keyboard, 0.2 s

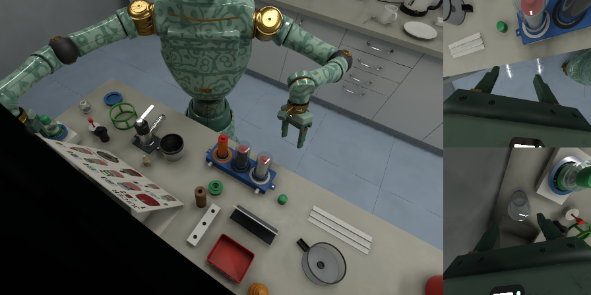R -620 725 500, 2 100 -3, -7 3 100, 80. L 277 722 537, 6 94 -33, -48 31 82, 72. Base. Camera 898, 2 82 57, 100 -3 0

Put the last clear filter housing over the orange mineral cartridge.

R> a9 f8 w5
